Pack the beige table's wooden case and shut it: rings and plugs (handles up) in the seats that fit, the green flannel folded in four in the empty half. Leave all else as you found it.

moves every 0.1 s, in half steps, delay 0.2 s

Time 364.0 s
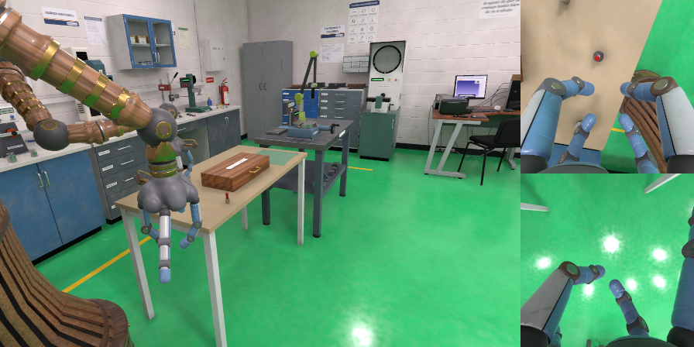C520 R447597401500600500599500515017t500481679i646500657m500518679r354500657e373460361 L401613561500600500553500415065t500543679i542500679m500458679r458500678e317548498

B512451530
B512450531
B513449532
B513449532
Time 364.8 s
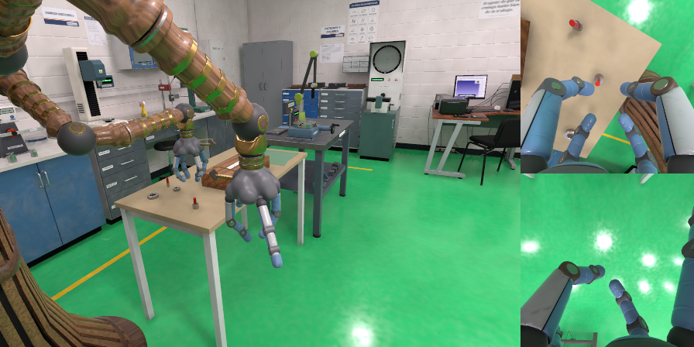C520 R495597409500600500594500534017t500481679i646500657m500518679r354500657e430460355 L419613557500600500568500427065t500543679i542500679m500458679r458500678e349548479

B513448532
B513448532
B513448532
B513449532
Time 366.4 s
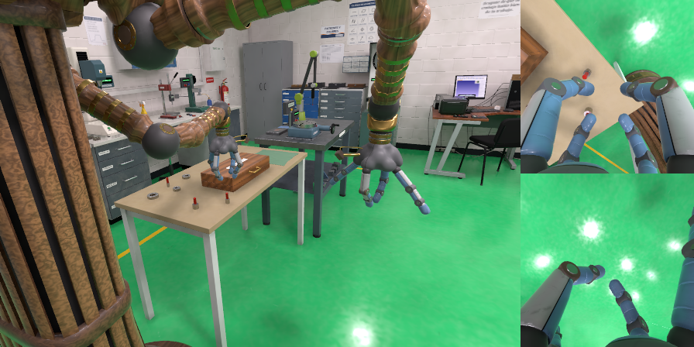C520 R584597452500600500574500567017t500481679i646500657m500518679r354500657e544460377 L457612560500600500591500458065t500543679i542500679m500458679r458500678e422548461

B511455528
B510456527
B510458526
B510459525
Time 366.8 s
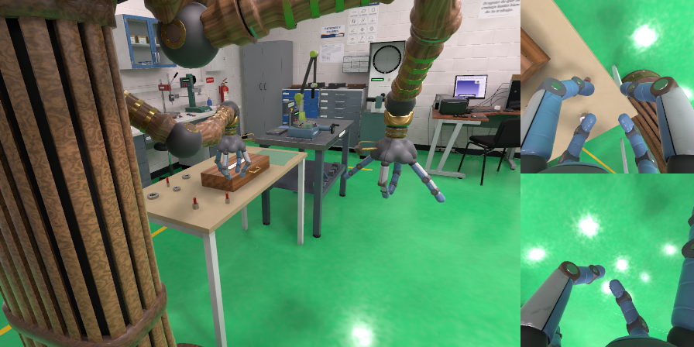C520 R601597466500600500568500573017t500481679i646500657m500518679r354500657e568460388 L465612562500600500594500467065t500543679i542500679m500458679r458500678e439548461

B510459524
B509461524
B509462524
B509463523
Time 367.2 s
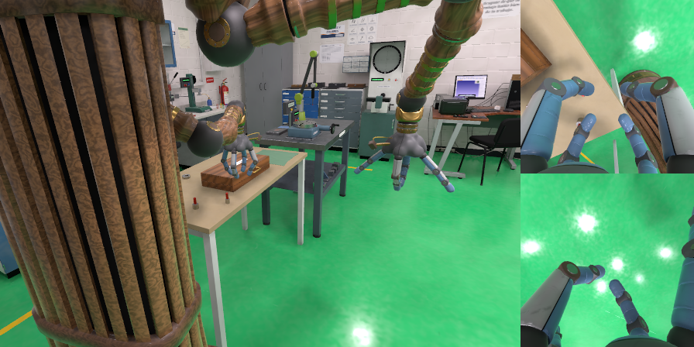C520 R615597479500600500562500578017t500481679i646500657m500518679r354500657e589460400 L473612565500600500597500474065t500543679i542500679m500458679r458500678e455548462

B509465522
B508466521
B507467520
B507469519
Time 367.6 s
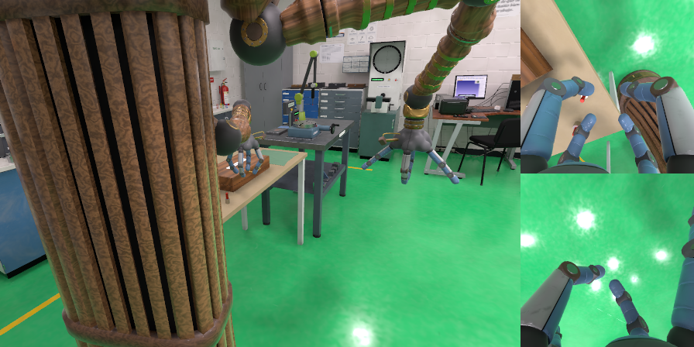C520 R627597493500600500556500583017t500481679i646500657m500518679r354500657e607460412 L479613568500600500598500481065t500543679i542500679m500458679r458500678e468548464

B507470518
B507472517
B506473516
B506475515
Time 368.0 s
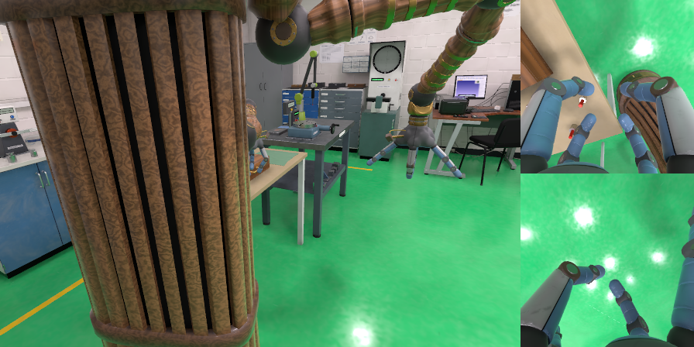C520 R636597504500600500551500586017t500481679i646500657m500518679r354500657e621460423 L484612571500600500599500487065t500543679i542500679m500458679r458500678e480548466

B505477515
B505478514
B505479512
B504482511
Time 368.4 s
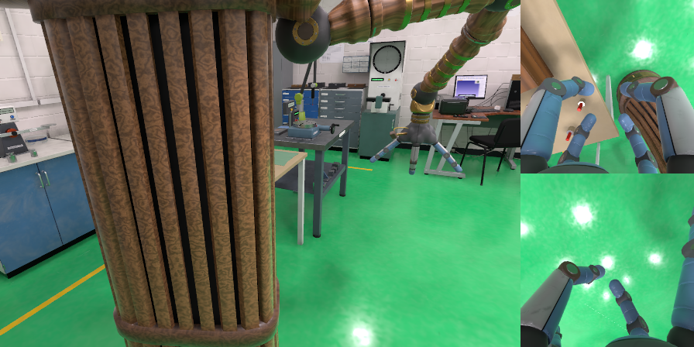C520 R643597514500600500547500588017t500481679i646500657m500518679r354500657e632460432 L487613574500600500600500491065t500543679i542500679m500458679r458500678e489548469

B503484510
B503485509
B503486508
B503488508
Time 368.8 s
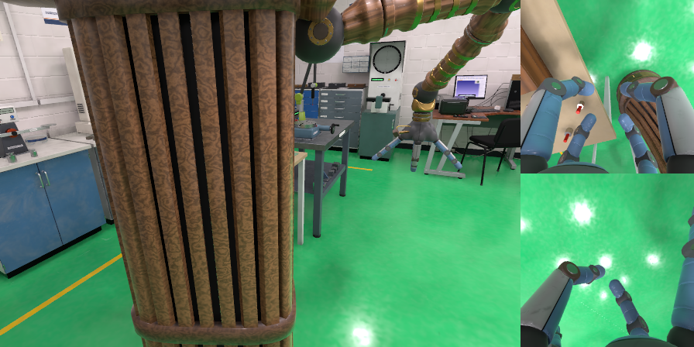C520 R648597521500600500544500590017t500481679i646500657m500518679r354500657e640460439 L490613575500600500600500495065t500543679i542500679m500458679r458500678e495548471

B502490506
B502492505
B502494504
B501496503
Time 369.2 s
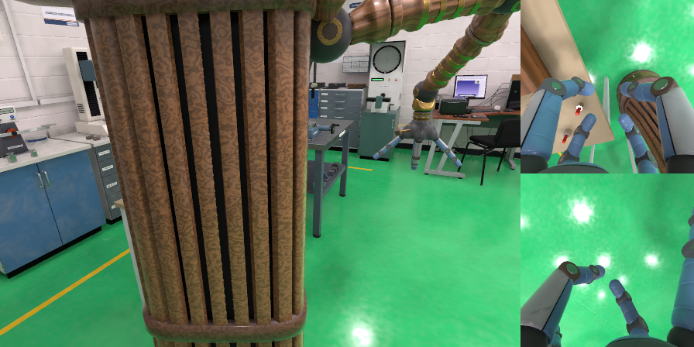C520 R651597526500600500542500591017t500481679i646500657m500518679r354500657e645460444 L492613577500600500600500497065t500543679i542500679m500458679r458500678e500548473

hold
hold
hold
hold
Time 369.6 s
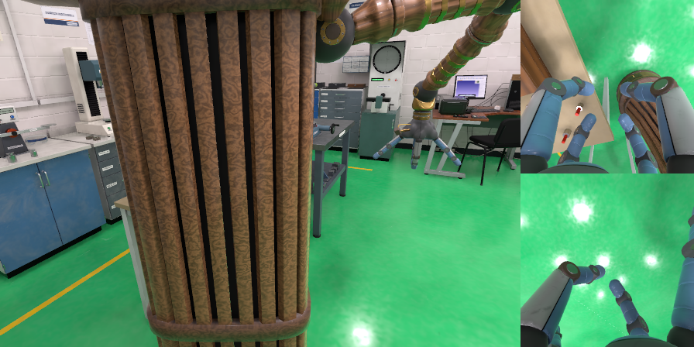C520 R651597528500600500542500591017t500481679i646500657m500518679r354500657e647460446 L492613577500600500600500498065t500543679i542500679m500458679r458500678e501548473

hold
hold
B502498501
B504494503
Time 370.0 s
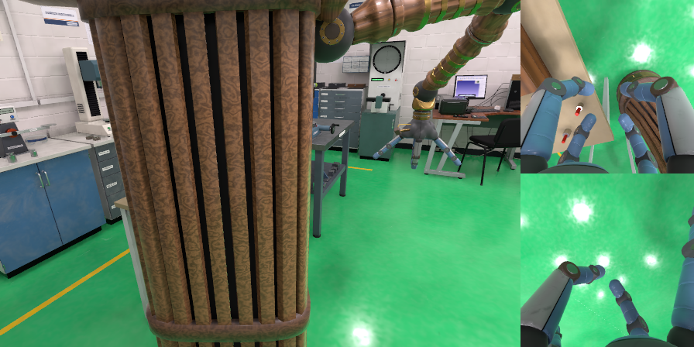C520 R651597528500600500542500591017t500481679i646500657m500518679r354500657e647460446 L492613577500600500600500498065t500543679i542500679m500458679r458500678e501548473

B507490506
B510487508
B512484509
B514481511
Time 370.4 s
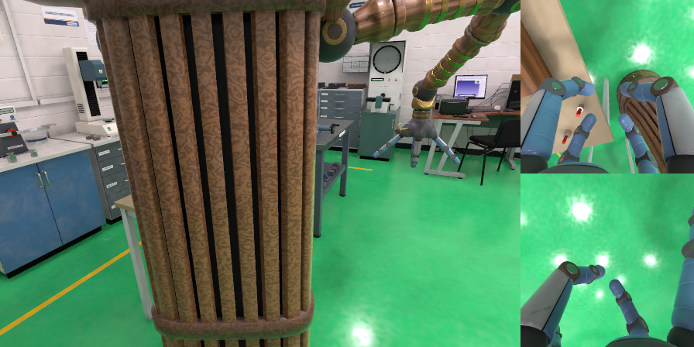C520 R653597532500600500541500591017t500481679i646500657m500518679r354500657e649461450 L493612579500600500600500499065t500543679i542500679m500458679r458500678e503548475

B517478514
B519475516
B521472517
B524469518
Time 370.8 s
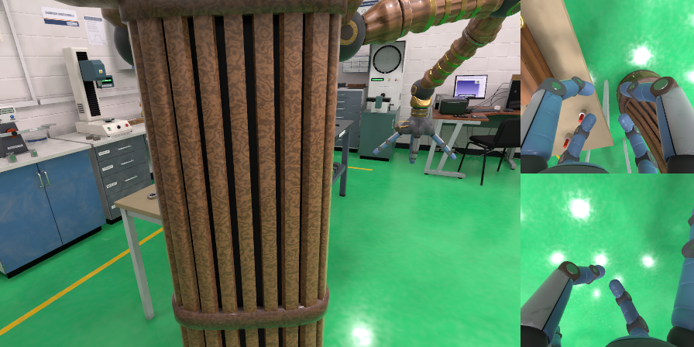C520 R657597545500600500537500593017t500481679i646500657m500518679r354500657e656461462 L496612587500600500600500503065t500543679i542500679m500458679r458500678e509548482

B526467520
B528464522
B529462523
B531460524
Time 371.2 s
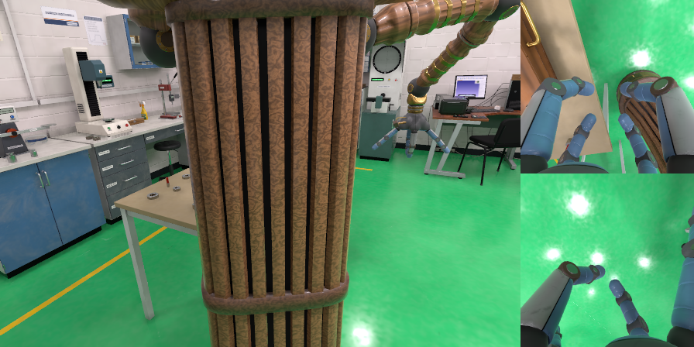C520 R664597567500600500531500595017t500481679i646500657m500518679r354500657e667461482 L501613598500600500600500509065t500543679i542500679m500458679r458500678e519548494

B533458526
B534456527
B535454528
B536453529
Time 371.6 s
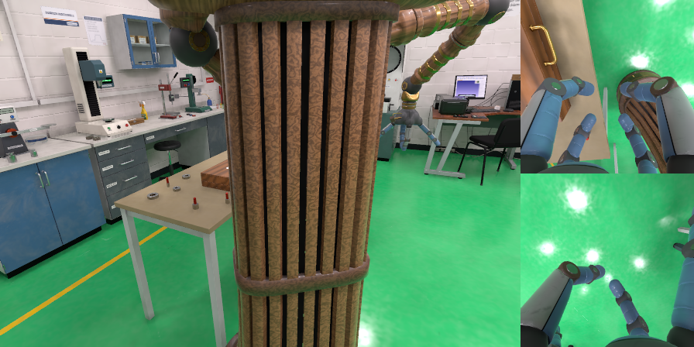C520 R670597595500600500524500597017t500481679i646500657m500518679r354500657e679460510 L505612614500600500599500516065t500543679i542500679m500458679r458500678e531548511

B537452529
B538452529
B539451530
B539450531
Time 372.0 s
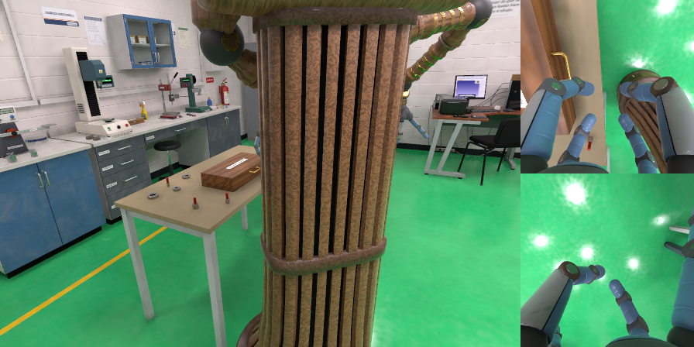C520 R675597628500600500515500599017t500481679i646500657m500518679r354500657e692460544 L509612632500600500597500525065t500543679i542500679m500458679r458500678e544548532

B539450531
B539451530
B539451530
B538451530
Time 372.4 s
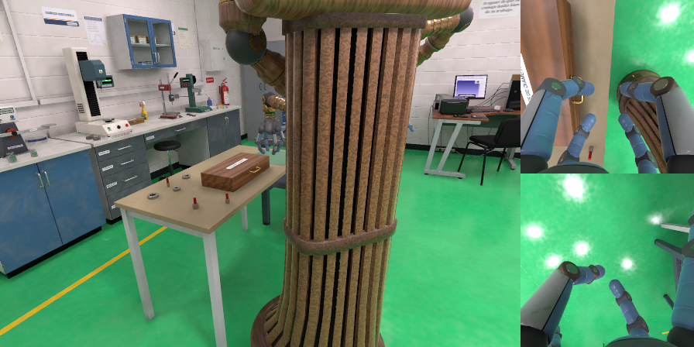C520 R676597664500600500506500600017t500481679i646500657m500518679r354500657e701460581 L510613651500600500594500534065t500543679i542500679m500458679r458500678e555548555

B537452529
B537453529
B536454528
B534455527
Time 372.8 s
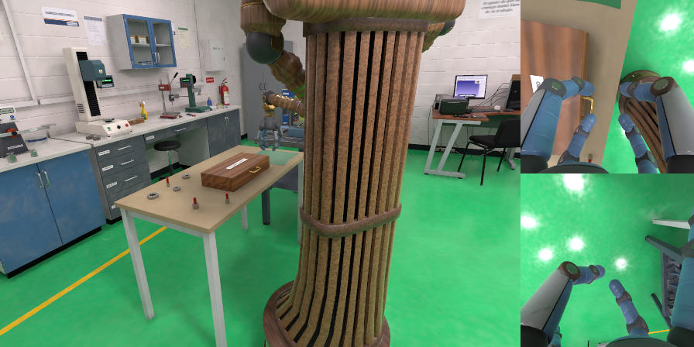C520 R675597698500600500496500600017t500481679i646500657m500518679r354500657e707460619 L511613670500600500590500543065t500543679i542500679m500458679r458500678e564548579

B533457526
B532459525
B530461524
B529463523
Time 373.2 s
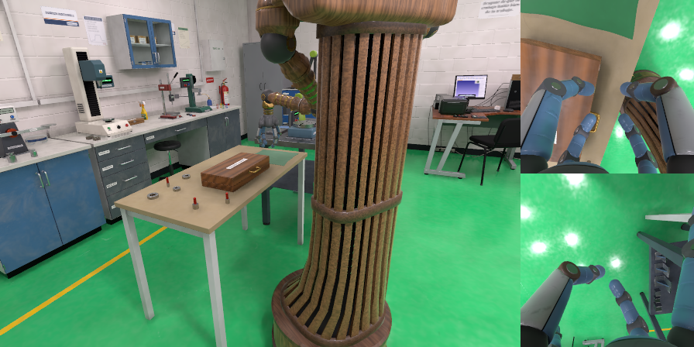C520 R670597729500600500488500599017t500481679i646500657m500518679r354500657e709460653 L509613688500600500586500550065t500543679i542500679m500458679r458500678e570548601

B527465521
B524468519
B522471518
B520474516
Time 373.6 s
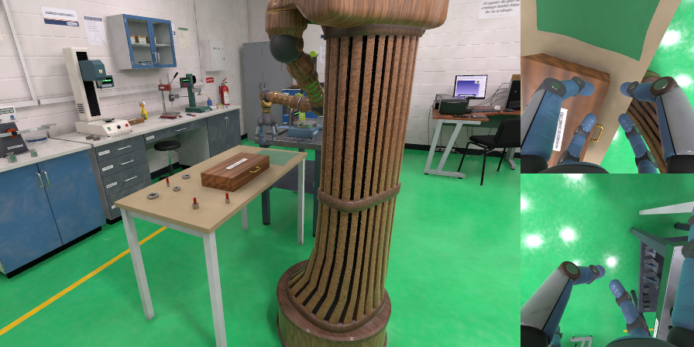C520 R665597754500600500481500598017t500481679i646500657m500518679r354500657e709460682 L507613702500600500583500556065t500543679i542500679m500458679r458500678e574548620

B518477514
B516480512
B513482511
B510486509
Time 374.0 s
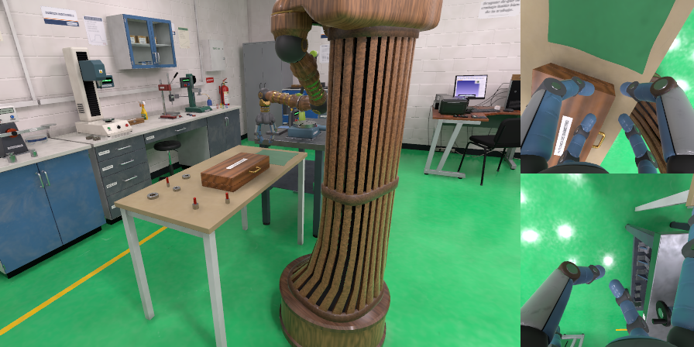C520 R660597771500600500477500597017t500481679i646500657m500518679r354500657e707460702 L505612711500600500580500560065t500543679i542500679m500458679r458500678e576548634

B508489506
B506493504
B503496502
hold
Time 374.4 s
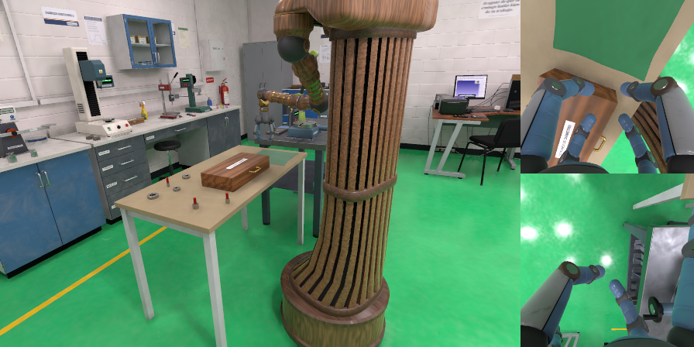C520 R658597780500600500474500597017t500481679i646500657m500518679r354500657e706460713 L504613716500600500579500562065t500543679i542500679m500458679r458500678e577548641

hold
hold
hold
hold
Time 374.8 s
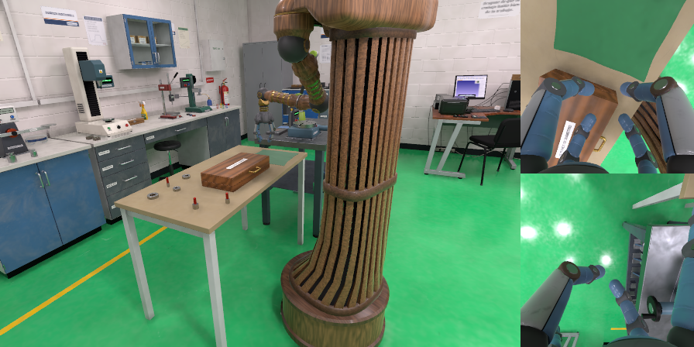C520 R657597780500600500474500597017t500481679i646500657m500518679r354500657e706460715 L503612716500600500578500562065t500543679i542500679m500458679r458500678e577548642

hold
L497498497
L493496498
L486492499501502501500
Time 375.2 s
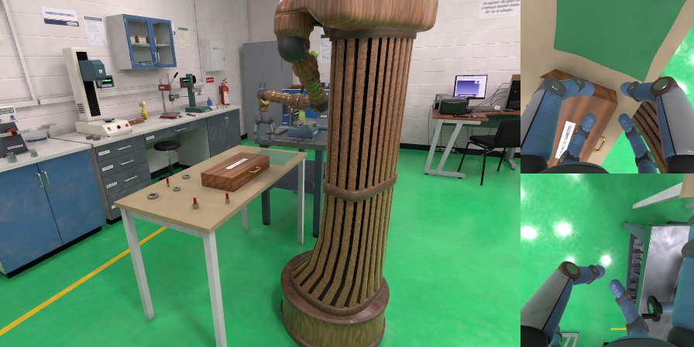C520 R657597780500600500474500597017t500481679i646500657m500518679r354500657e706460715 L503613717500600500578500562065t500543679i542500679m500458679r458500678e576548642

L477490502504502502500
L470490503506502503500e480508505
L463488504506502503500e471512504
L457486504504502504500e469510507
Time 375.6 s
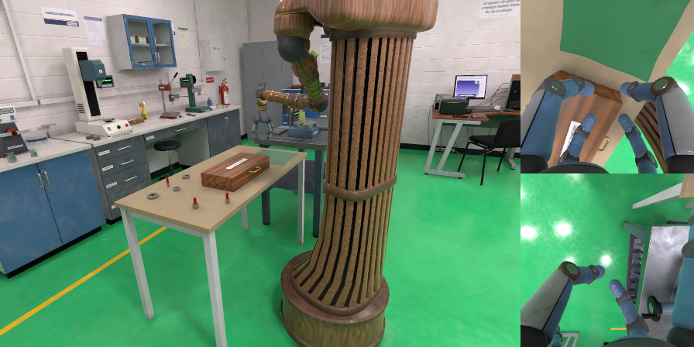C520 R657597780500600500474500597017t500481679i646500657m500518679r354500657e706460715 L500611718499600501579500561065t500543679i542500679m500458679r458500678e575548643

L450482505505504506500e467508508
L446480506508506506500e464510508
L439478504508506506500e460512507
L435478503507506507500e456512505
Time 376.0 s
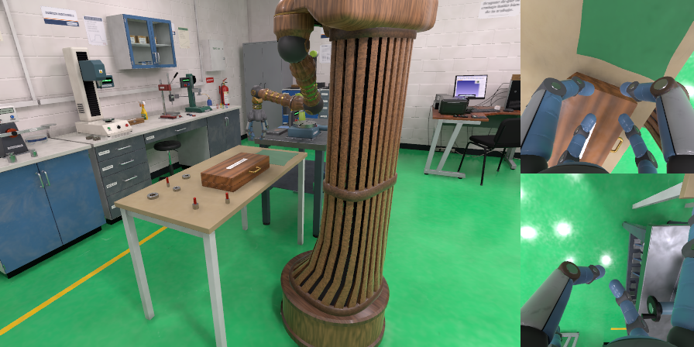C520 R657597780500600500474500597017t500481679i646500657m500518679r354500657e706460715 L489608720495600505581501559065t500543679i542500679m500458679r458500678e569551644

L432476502508506509500e452514503
L431476501508508509500e450516502
L427476497508508509500e448516502
L425474495507510510500e445516499
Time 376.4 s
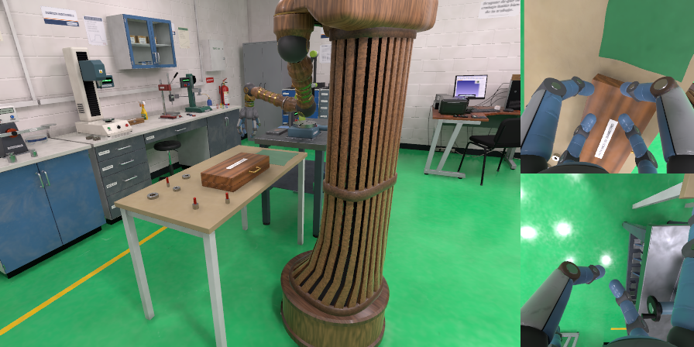C520 R657597780500600500474500597017t500481679i646500657m500518679r354500657e706460715 L474603721490599510583503555065t500543679i542500679m500458679r457500678e559553645

L424476491507512510500e444518495
L425478489507512510500e444520492
L426480487505512512500e441520489
L427482485504512513500e441520486
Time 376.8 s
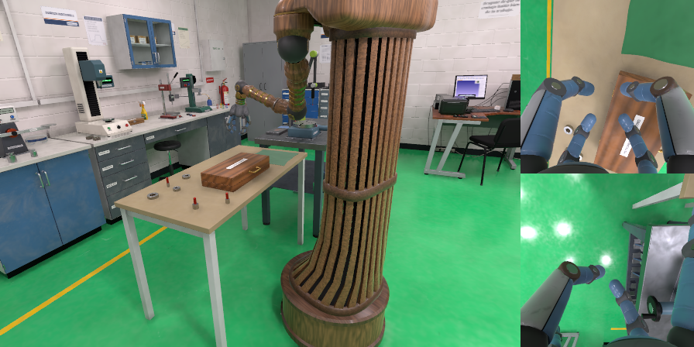C520 R657597780500600500474500597017t500481679i646500657m500518679r354500657e706460715 L457598721484597516587507548065t500543679i542500679m500458679r457500678e547557645

L430484480504514513500e443520482
L434486479504516510500e443522479
L437490476501516510500e442522477
L440494473499516511500e445520475
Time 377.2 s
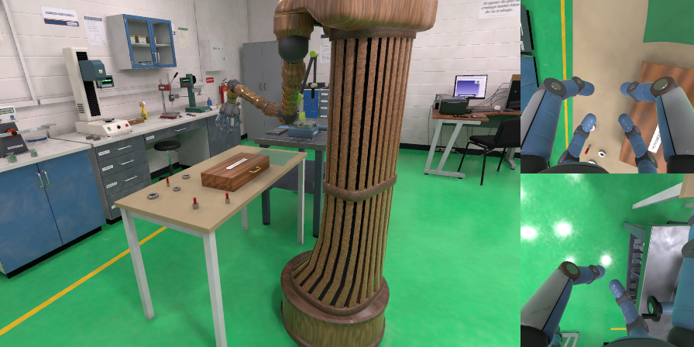C520 R657597780500600500474500597017t500481679i646500657m500518679r354500657e706460715 L441594718477595519591514539065t500543679i542500679m500458679r457500678e534562641

L445498472500518508500e448520469
L450502469500518508500e449520468
L455506468498518507500e453520467
L459510467497518506500e456520464
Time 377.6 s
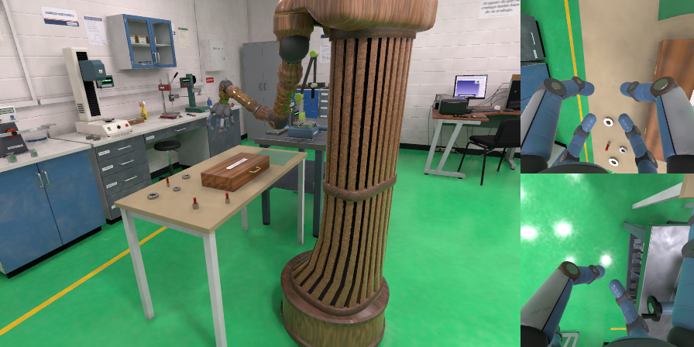C520 R657597780500600500474500597017t500481679i646500657m500518679r354500657e706460715 L428593712473594521594521526065t500543679i542500679m500458679r457500678e521567635

L465514464497518506500e461518463
L471518465497518506500e465518462
L475520466496518504500e466518460
L479524465494518503500e469516463
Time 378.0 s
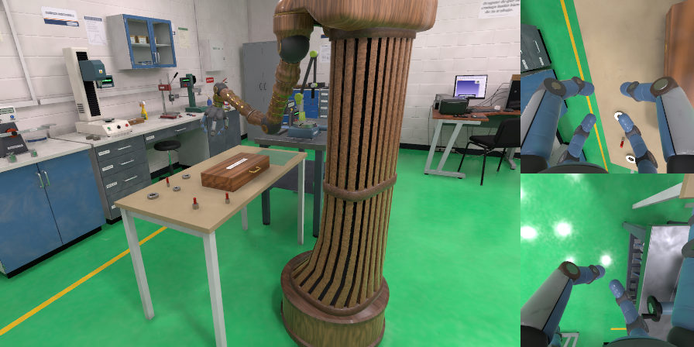C520 R657597780500600500474500597017t500481679i646500657m500518679r354500657e706460715 L420596706471593522596527512065t500543679i542500679m500458679r457500678e512572627

L483526464496518501500e473516462
L487528465496516501500e478516464
L493530466494516500500e480514464
L497528467496516498500e483512467
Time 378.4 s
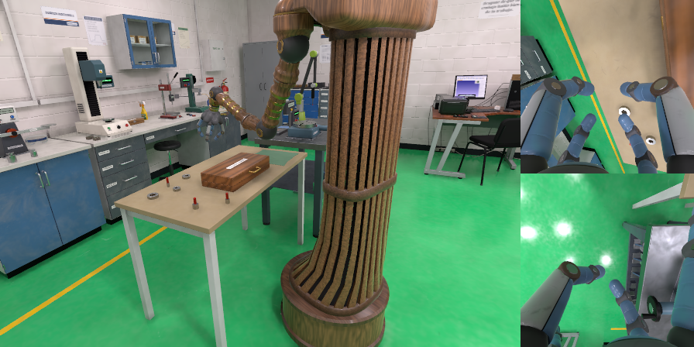C520 R657597780500600500474500597017t500481679i646500657m500518679r354500657e706461715 L415602698472594522596529498065t500543679i542500679m500458679r457500678e505576618

L499528469496516498500e486512467
L501528472496514498500e487510471
L504528472497512497500e491510473
L505526473497512497500e493508474
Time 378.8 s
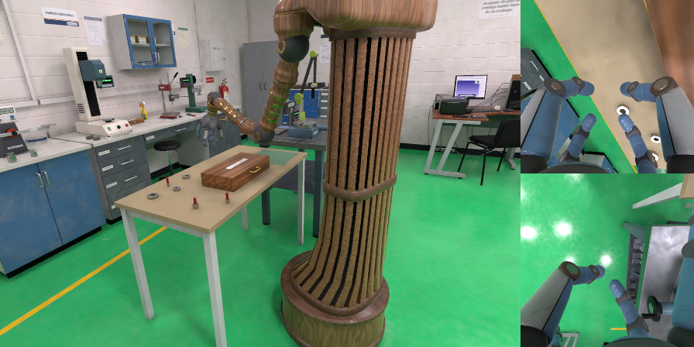C520 R657597780500600500474500597017t500481679i646500657m500518679r354500657e706461715 L415609692475595521595528485065t500543679i542500679m500458679r457500679e502579609

L507526475497512497500e493508477
L507522478497510497500e494506481
L507520480497510497500e495504483
L506516483499508496500e496504487
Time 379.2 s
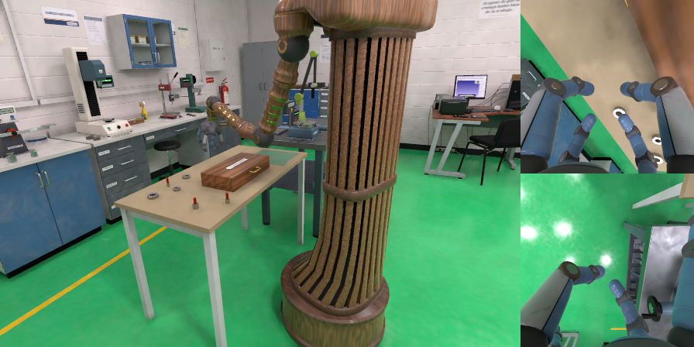C520 R657597780500600500474500597017t500481679i646500657m500518679r354500657e706461715 L417615687479596521593526475065t500543679i542500679m500458679r457500679e500582602

L508514485500506497500e496504490
L506512489499506499500e498502491
L503508489499504499500e497500494
L503506492
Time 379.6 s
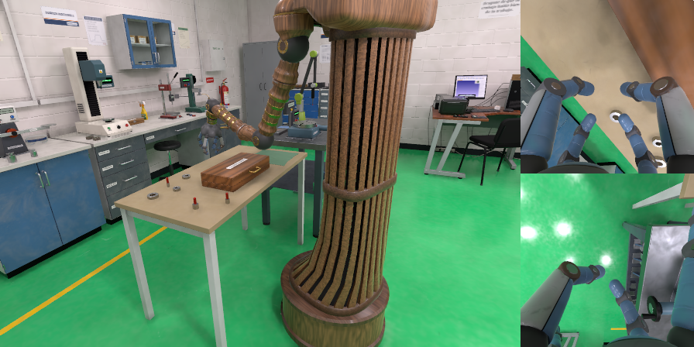C520 R657597780500600500474500597017t500481679i646500657m500518679r354500657e706461715 L418618684482596521592524469065t500543679i542500679m500458679r457500679e500583598

hold
L500500497
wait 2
L500498497500502500500
L500498500
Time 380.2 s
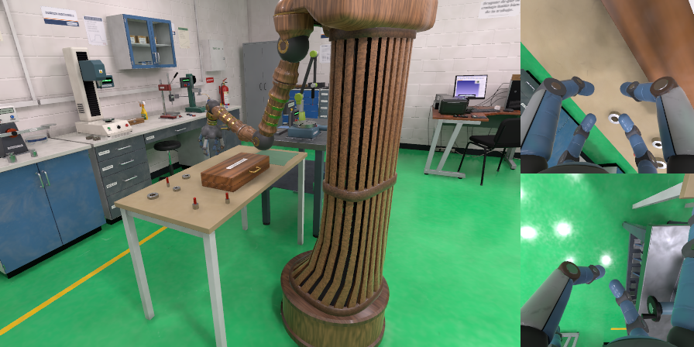C520 R657597780500600500474500597017t500481679i646500657m500518679r354500657e706461715 L419620683483596521592523468065t500543679i542500679m500458679r457500679e500584597

L500496506501504499500
L498492515501508499500
L497490524503514500500e476488509
L498486534503518500500e467486508
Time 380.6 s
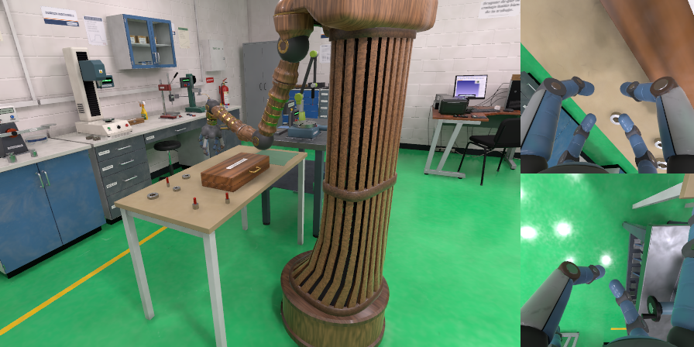C520 R657597780500600500474500597017t500481679i646500657m500518679r354500657e706461715 L419619684484596521591523466065t500543679i542500679m500458679r457500678e500583598

L495484537501520501500e464482514
L495482539501524501500e461478514
L492482539501528501500e455476513
L490482536501530501500e451472512
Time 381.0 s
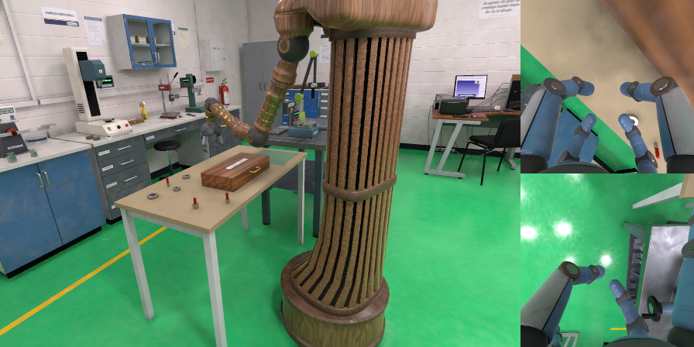C520 R657597780500600500474500597017t500481679i646500657m500518679r354500657e706461715 L418616693486596524585524453065t500543679i542500679m500458679r457500679e494581600

L486484532501530501500e446470509
L482486525499530501500e440466506
L477490516496532501500e436464501
L471494504494532503500e436460496
